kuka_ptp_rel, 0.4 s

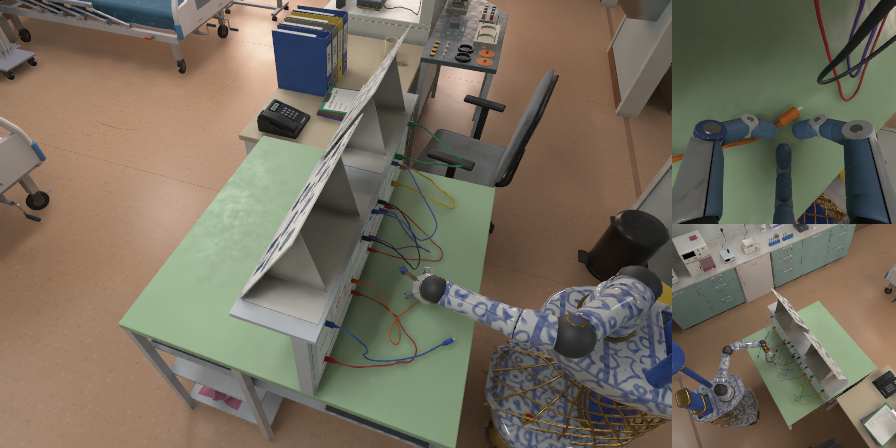R joints -61 75 -73 82 39 62 134, 592 81 30, 12 -54 -83, -76 -60 27, 22, tips 0 -19 133, 16 10 132, -17 9 132. Torso joints 468. Base. Camera 578 868 1185, 25 -61 -75, -93 -37 0

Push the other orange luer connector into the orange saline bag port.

PTP_REL {A1 0.65, A2 0.34, A3 0.49, A4 0.40, A5 0.32, A6 -1.06, A7 -0.49}
GRIP(21.9)
